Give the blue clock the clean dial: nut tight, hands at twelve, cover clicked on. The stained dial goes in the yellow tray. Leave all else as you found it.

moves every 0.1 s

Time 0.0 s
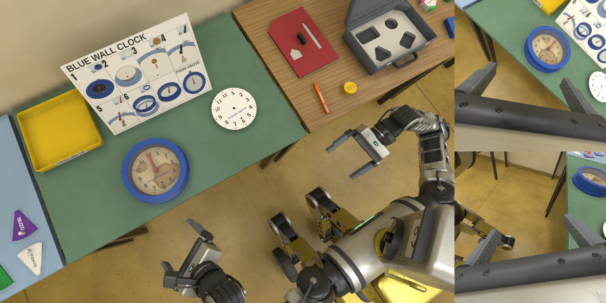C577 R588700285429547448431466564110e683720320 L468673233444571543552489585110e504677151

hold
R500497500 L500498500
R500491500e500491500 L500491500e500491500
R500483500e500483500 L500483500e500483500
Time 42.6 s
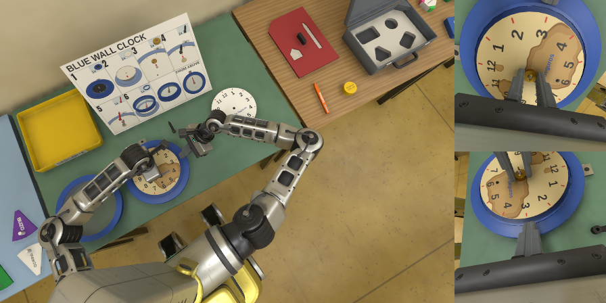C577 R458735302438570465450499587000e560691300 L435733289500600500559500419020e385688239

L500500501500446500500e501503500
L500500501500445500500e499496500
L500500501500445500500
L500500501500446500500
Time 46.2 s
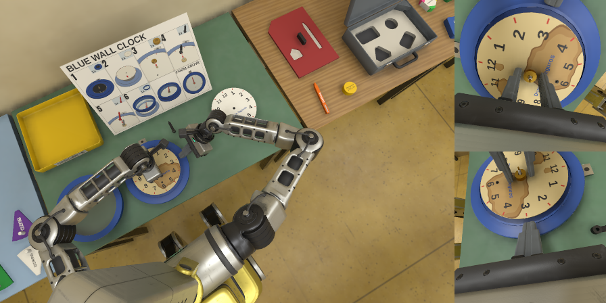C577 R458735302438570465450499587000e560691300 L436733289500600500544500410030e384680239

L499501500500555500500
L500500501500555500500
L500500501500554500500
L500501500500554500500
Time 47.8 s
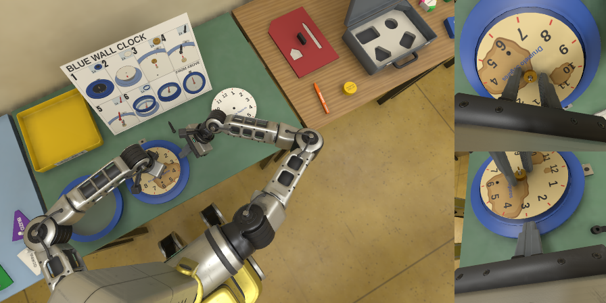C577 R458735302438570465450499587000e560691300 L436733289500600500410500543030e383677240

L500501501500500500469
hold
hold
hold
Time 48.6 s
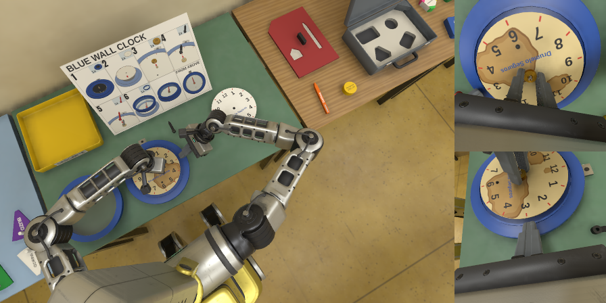C577 R458735302438570465450499587000e560691300 L435733289500600500400500499021e383677240

L500500501500446500500e500507499
L500500501500446500500
L500500501500445500500
L500500501500445500500
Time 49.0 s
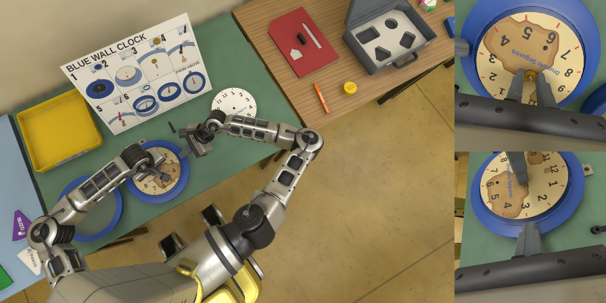C577 R458735302438570465450499587000e560690299 L436733289500600500433500425021e384679240

L500500501500446500500
L500500501500446500500
L500500501500445500500
L500500500500445500500
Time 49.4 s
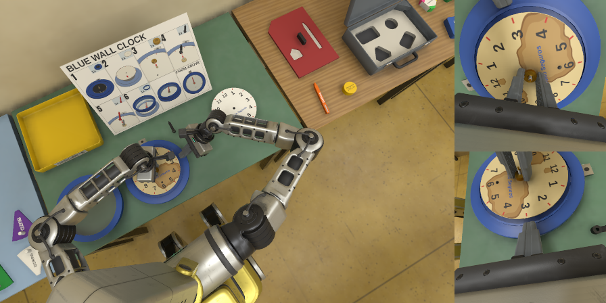C577 R458735302438570465450499587000e560690299 L436733289500600500511500401021e384680239

L500500500500446500500
L500500500500446500500
L500500500500445501500
L500500500500445501500
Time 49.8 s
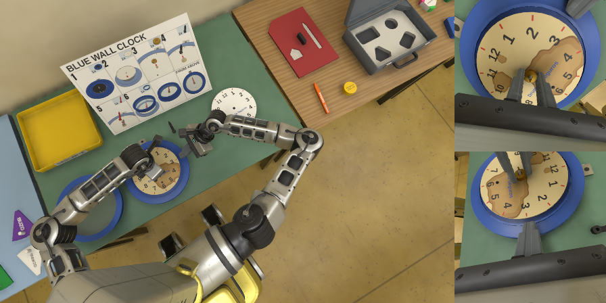C577 R458735302438570465450499587000e560690299 L435733289500600500581500441021e384682239

L500500500500446500500
L500500500500446500500
L500500500500446500500
L500500500500446500500
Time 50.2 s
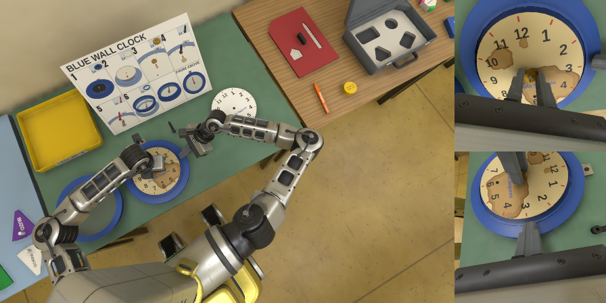C577 R458735302438570465450499587000e560690299 L435733289500600500598500520021e384683239

L500500500500445500500
L500500500500445500500
L500500500500446500500
L500500500500446500500
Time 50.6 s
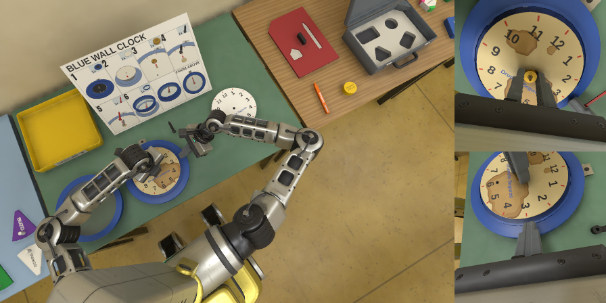C577 R458735302438570465450499587000e560690299 L435733289500600500551500586021e384685239

L500500500500445500500
L500500500500445500500
L500500501500449500500
L500500501500469500500
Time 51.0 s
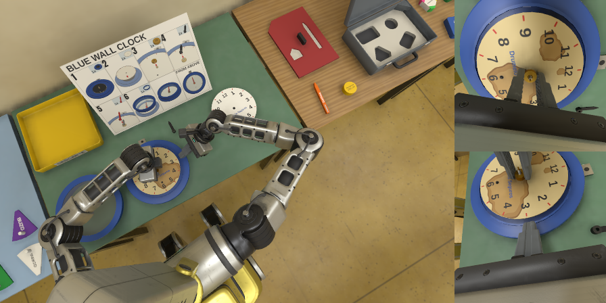C577 R458735302438570465450499587000e560690299 L435733289500600500483500599021e385688239

L500500501500489500500
hold
hold
L500500501500501500510
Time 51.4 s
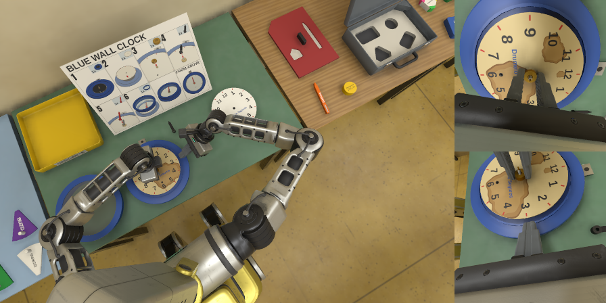C577 R458735302438570465450499587000e560690299 L435733289500600500473500596026e385688239

L500500501500501500509
L500500500500504500500
L500501500500523500500
L499501500499543500500
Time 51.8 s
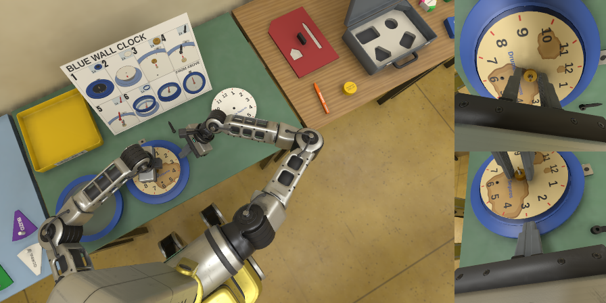C577 R458735302438570465450499587000e560690299 L436733289500600500498500600030e385687239

L499501500499552500500
L500501501500554499500
L500500501500555499500
L500500500500555500500
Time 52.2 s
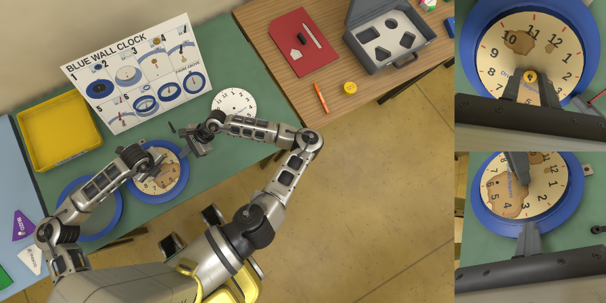C577 R458735302438570465450499587000e560690299 L436733289500600500565500576030e384685239

L500501500500554500500
L499500501500554500500
L499500501500555500500
L500501500500555500500
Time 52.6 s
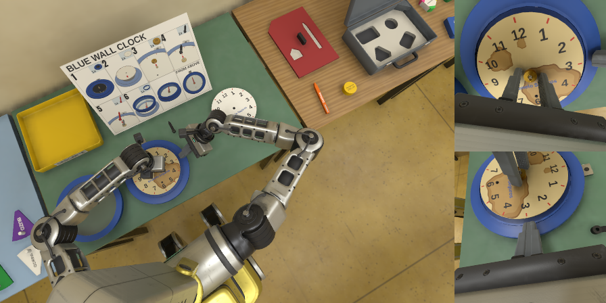C577 R458735302438570465450499587000e560690299 L435733289500600500600500493030e384682239

L500501500500554500500e499499500
L500500501500554500500
L500500501500554500500
L500500501500555500500
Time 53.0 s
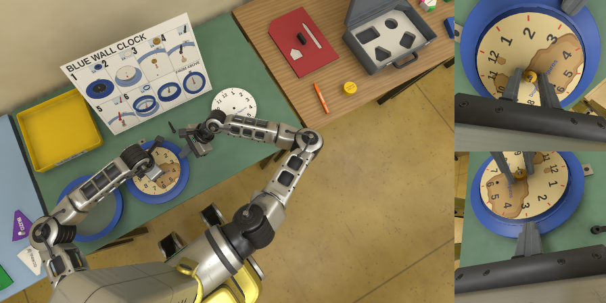C577 R458735302438570465450499587000e560691300 L436733289500600500562500421030e384681239

L500501500499555500500
L500501500499554500500
L500500501500554499500
L500500501500554499500
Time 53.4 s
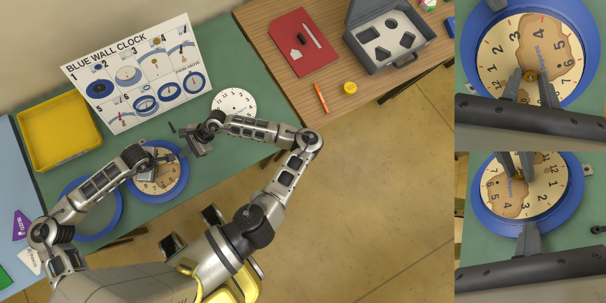C577 R458735302438570465450499587000e560691300 L436733289500600500483500401030e383680239

L499501500500555500500
L500501500500555500500
L500501501500554500500
L500500501500554500500
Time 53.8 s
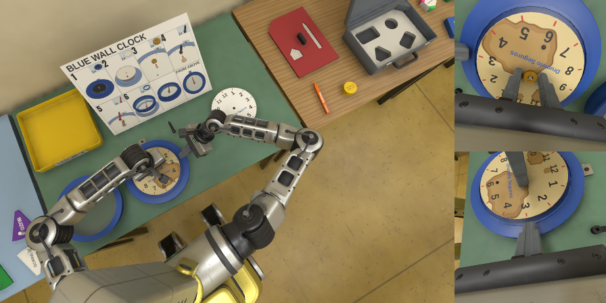C577 R458735302438570465450499587000e560691300 L436733289500600500416500446030e383678239

L500500501500554500500
L500500500500555500500
L500501500500555500500
L499501500500550500500
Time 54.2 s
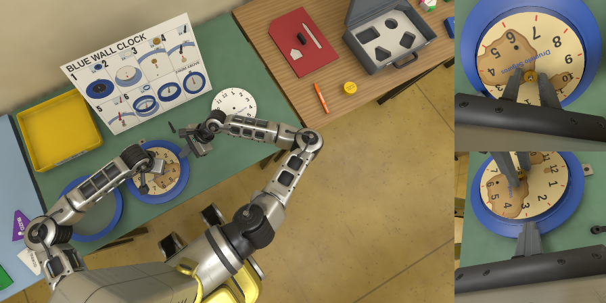C577 R458735302438570465450499587000e560691300 L436733289500600500403500525030e383677239

L499501501499531500500
L500500501500511500500
hold
hold
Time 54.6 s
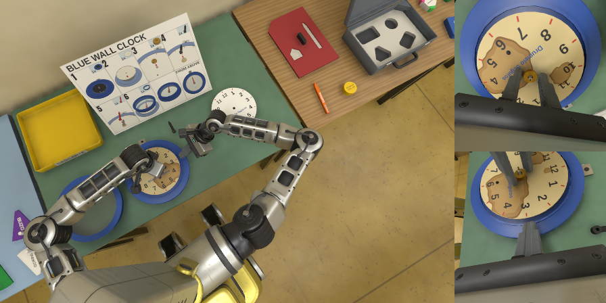C577 R458735302438570465450499587000e560691300 L436733289500600500410500543030e383677239

L500501500500500500470
hold
hold
hold
L500501500499496500500
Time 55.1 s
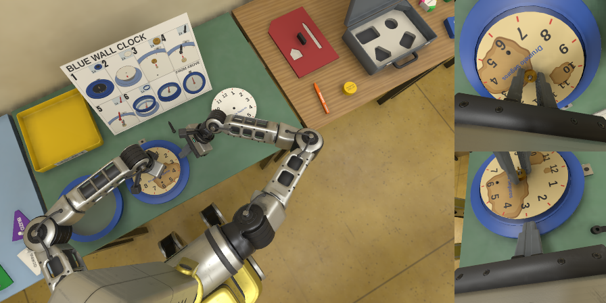C577 R458735302438570465450499587000e560691300 L436733289500600501410500543021e383677239

L500501500499476500500
L500501500500456500500
L500501500500448500500
L500501500500446500500
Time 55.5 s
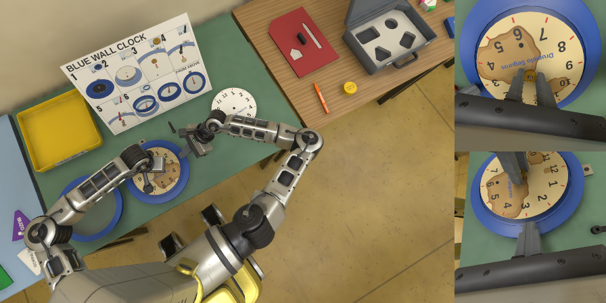C577 R458735302438570465450499587000e560691300 L435733289500600500401500489021e383677239

L500501500499445500500
L500501500499445500500
L500501500500446500500e501507500
L500501500500446500500
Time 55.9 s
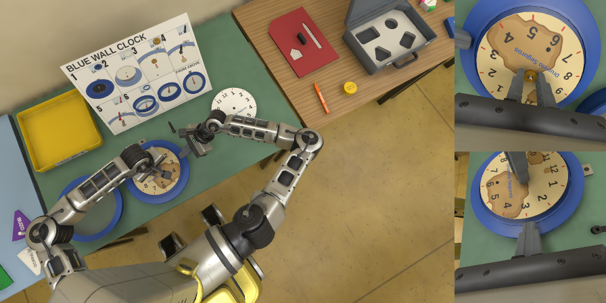C577 R458735302438570465450499587000e560691300 L435733289500600500442500419021e383679239

L500500501500445500500
L500500501500445500500
L500500501500446500500
L500500501500446500500
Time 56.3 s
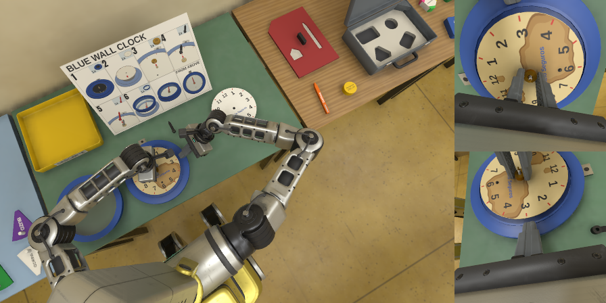C577 R458735302438570465450499587000e560690299 L435733289500600500521500402021e384680239

L500500501500445500500
L500500501500445500500
L500500501500446500500
L500500501500446500500
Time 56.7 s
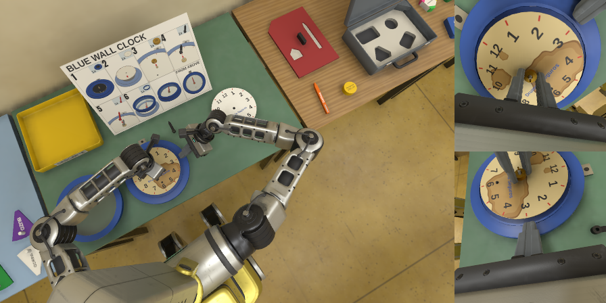C577 R458735302438570465450499587000e560690299 L435733289500600500581500441021e384682239

L500500501500445500500
L500500501500445500500
L500500501500446500500
L500500501500446500500
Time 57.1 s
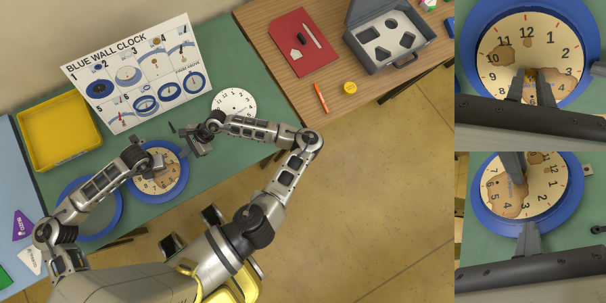C577 R458735302438570465450499587000e560690299 L435733289500600500595500530021e384683239

L500500501500445500500
L500500501500445500500
L500500501500446500500
L500500501500446500500
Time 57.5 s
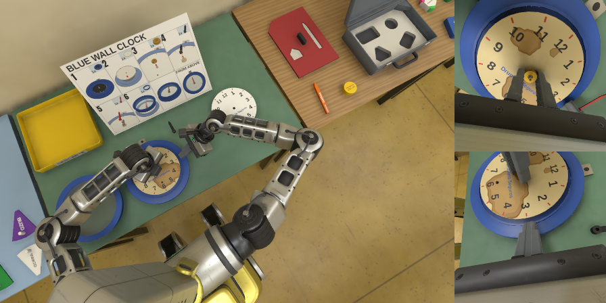C577 R458735302438570465450499587000e560690299 L436733289500600500542500591021e384685239

L500500501500445500500
L500500501500449500500
L500500501500469500500
L500500501500489500500
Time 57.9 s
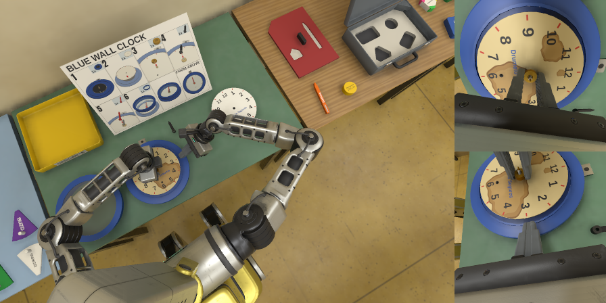C577 R458735302438570465450499587000e560690299 L435733289500600500477500597021e385687239

hold
hold
L500500500500501500510
L500500500500501500509
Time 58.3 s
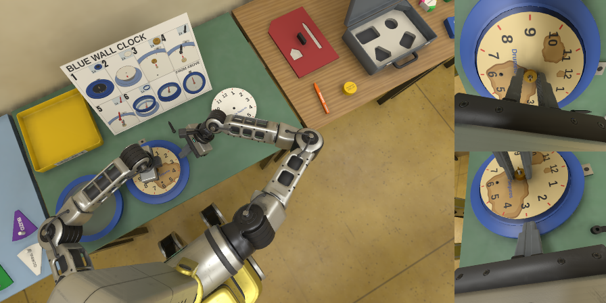C577 R458735302438570465450499587000e560690299 L436733289500600500474500596031e385687239

hold
hold
L499501501500503500500
L500501501500523500500
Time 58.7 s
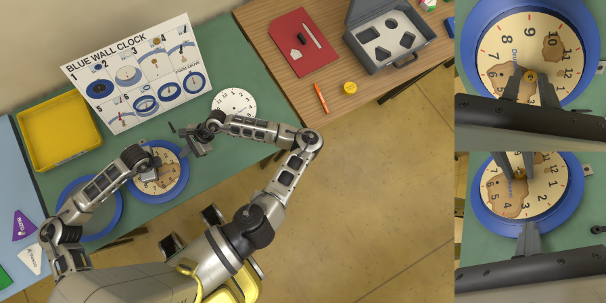C577 R458735302438570465450499587000e560690300 L436733289500600500476500597030e385687239

L500501500499544500500
L500500500499553500500
L500500501500554500500
L500500501500554500500
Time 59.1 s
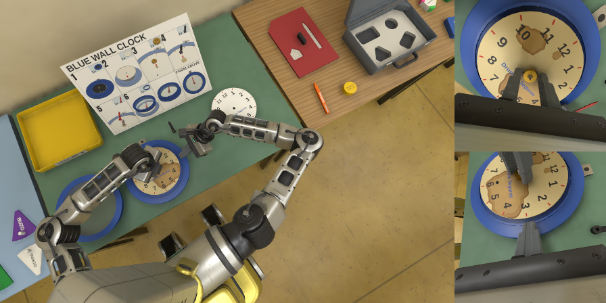C577 R458735302438570465450499587000e560690300 L436733289500600500547500588030e384685239

L499500500500554500500
L499500500500555500500
L500501500500555499500
L500501501500554499500
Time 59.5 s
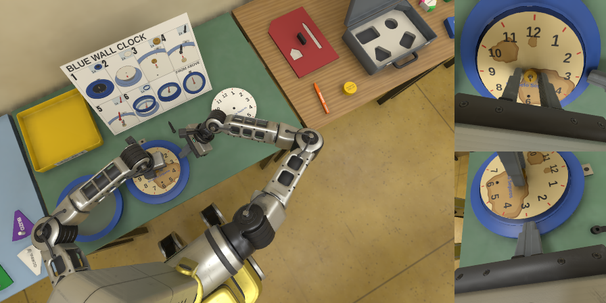C577 R458735302438570465450499587000e560690299 L436733289500600500597500524030e384682239

L500500501500554500500e500500500
L500500501500554500500
L500500501500555500500
L499500501500555500500
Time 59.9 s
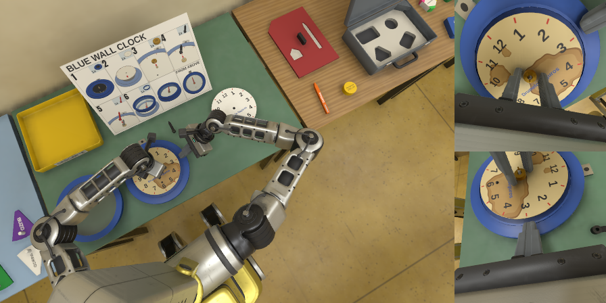C577 R458735302438570465450499587000e560690300 L436733289500600500583500444030e384681239

L500500500500554500500
L500501500500554500500
L500500500500555500500
L500500501500555500500
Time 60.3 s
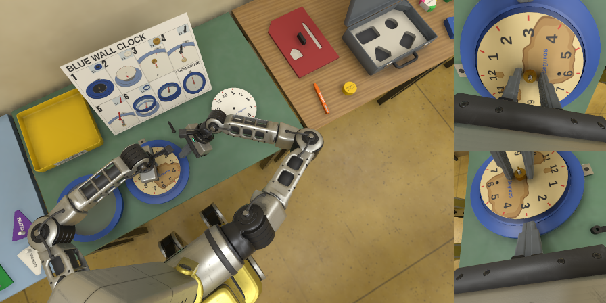C577 R458735302438570465450499587000e560690300 L436733289500600500514500401030e383680239

L500500501499554500500
L500501500499554500500
L500501500500554500500
L499500500500554500500
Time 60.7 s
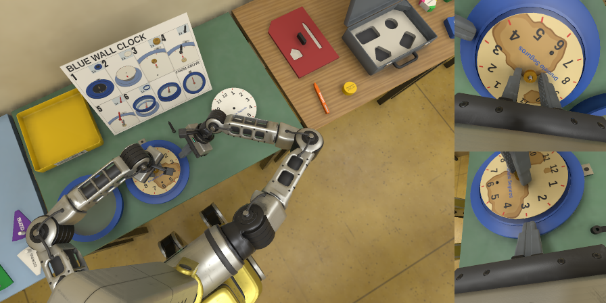C577 R458735302438570465450499587000e560690300 L436733289500600500437500423030e383678240

L499500501500555500500
L500500501500555500500
L500500501499554500500
L500500500499554500500
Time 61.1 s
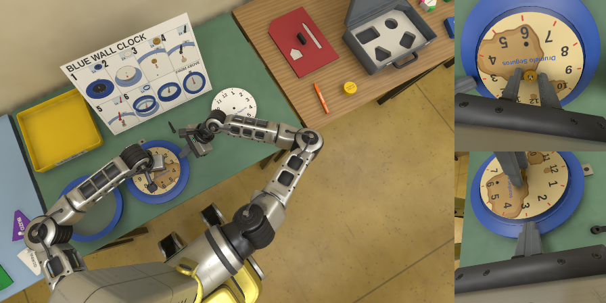C577 R458735302438570465450499587000e560690300 L435733289500600500401500485030e383677240

L500501500500551500500
L500501500500531500500
L500500501500511500500
L500500501
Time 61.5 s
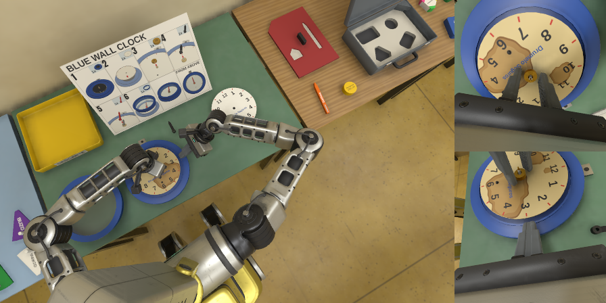C577 R458735302438570465450499587000e560690300 L436733289500600500410500543030e383677240

hold
L500501500500499500470
hold
hold
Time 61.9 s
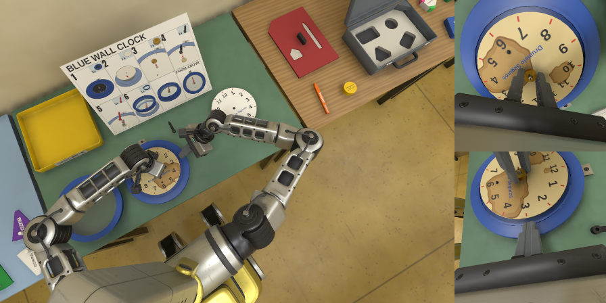C577 R458735302438570465450499587000e560690300 L436733289500600500409500542021e383677240

hold
L500500500499496500500
L500500500499477500500
L500500500500457500500
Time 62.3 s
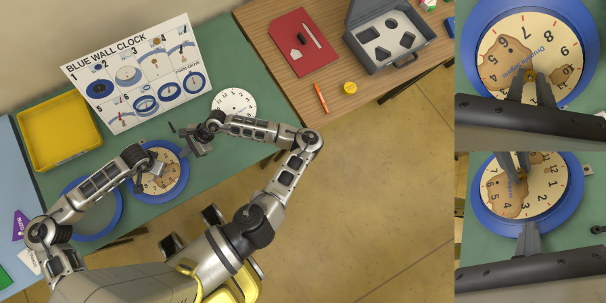C577 R458735302438570465450499587000e560690300 L436733289500600500404500528021e384677240

L500500500500448500500
L500500500500446499500
L500500500500445500500
L500500500500446500500e501507500
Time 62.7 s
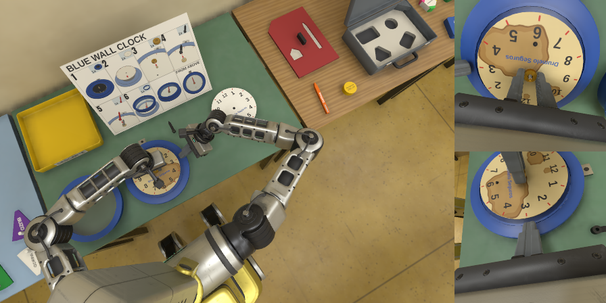C577 R458735302438570465450499587000e560690300 L435732289500600500414500449021e383677240

L500500500500446500500
L500500501500446500500
L500500501500446500500
L500500501500445500500
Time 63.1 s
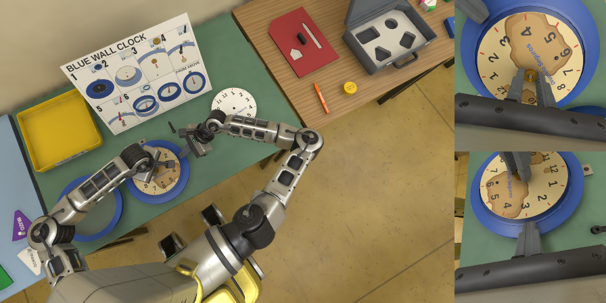C577 R458735302438570465450499587000e560690299 L435732289500600500479500402021e384680239

L500500501500445500500
L500500501500446500500
L500500501500446500500
L500500501500446500500
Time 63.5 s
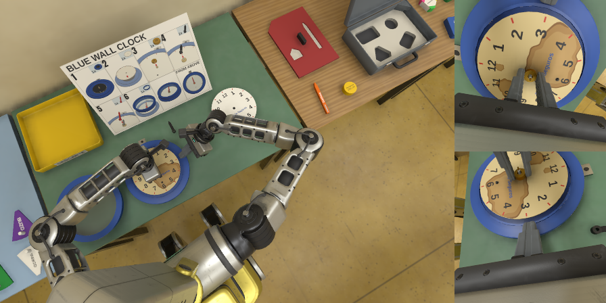C577 R458735302438570465450499587000e560690299 L435732289500600500558500419021e384681239

L500500501500445500500
L500500501500445500500
L500500501500446501500
L500500501500450501500
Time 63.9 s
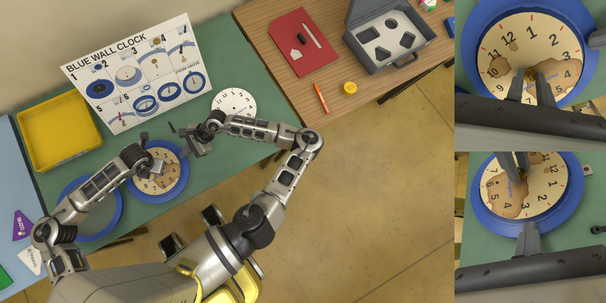C577 R458735302438570465450499587000e560690299 L435732289500600500598500478021e384682239

L500499501500469500500
L500498501501489500500
L500498501
hold
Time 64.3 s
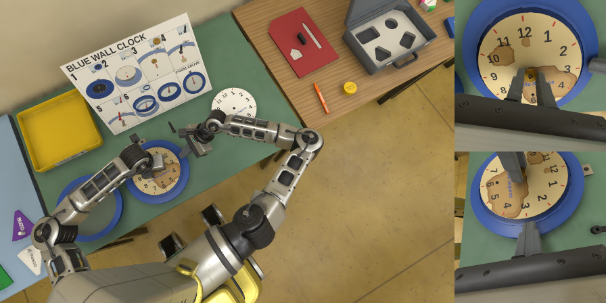C577 R458735302438570465450499587000e560690299 L436732289500600500599500516021e384682239

hold
hold
L500493500
L498485501500501500500
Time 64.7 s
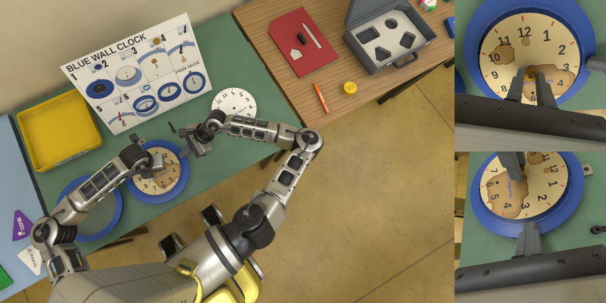C577 R458735302438570465450499587000e560690299 L436729289500600501599500516021e384682239

L491479502499505500500
R501505500 L484478503499509500500
R501502500 L477486504500514500500
R501498499 L472497505500517500500
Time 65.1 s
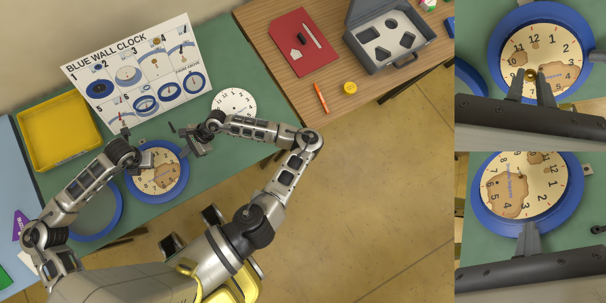C577 R458735302438570465450499587000e560690300 L429722290500600500600500503021e381677238

R502489498501501497500 L470502505500518500500
R504480498502503495500 L470503504500518500500
R507484496503506490500 L469503504500518500500
R509492495505508486500 L469503505500518500500
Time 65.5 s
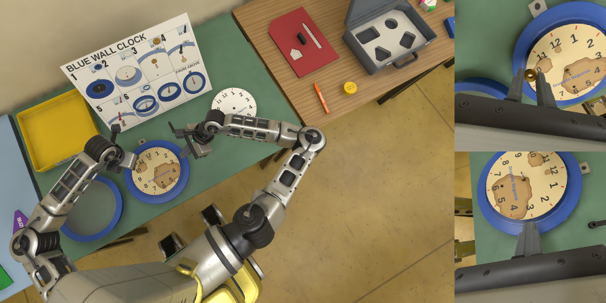C577 R460728301445578471456502590000e561687300 L414723293500600500596500472021e376677233

R510496494506509485500 L470502505500518500500
R510497493505509485500 L470502505500518500500
R510498493505509485500 L470502505500518500500
R511498493505509485500 L469503505500518501500
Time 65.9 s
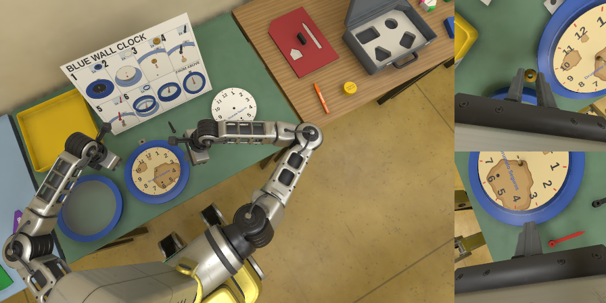C577 R465727298462591485469503595000e558685302 L400724296500600499584500446021e372676230

R511497494505509485500 L470508505500518501500
R511497493505509485500 L473514504500517500500
R511497493505509486500 L482524502500511500500
R510497494504508487500 L492530501500505500500
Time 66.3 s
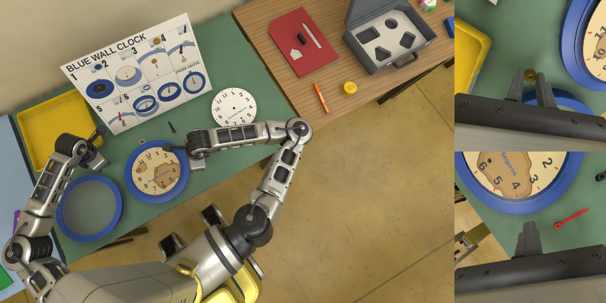C577 R469726295479598495482501598000e551686306 L391730297500600499572500431021e371678228

R508498495503505490500 L498527501
R505499497502503494500 L500519501
R502499499501502497500 L501510500
hold
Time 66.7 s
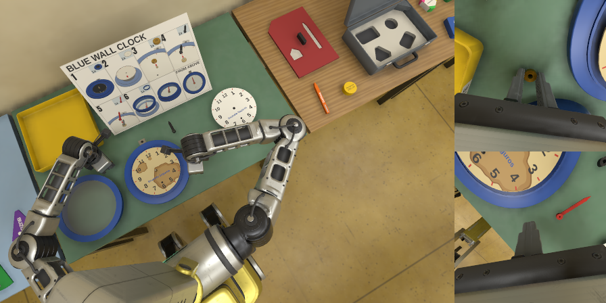C577 R471725294489599499488500599000e546686309 L391739297500600499571500430021e371683228

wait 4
R500500499 L500501499
hold
hold
L500500500
hold
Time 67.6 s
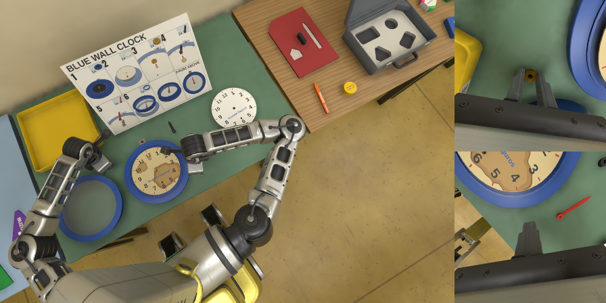C577 R471725293489599499488500599000e546686309 L391739297500600499571500430021e371683228

R500500500500500500540 L500500500500501500540
R500500500500500500540 L500500500500501500540
R500500500500500500540 L500500500500500500540
R500500500500500500540 L500500500500500500529
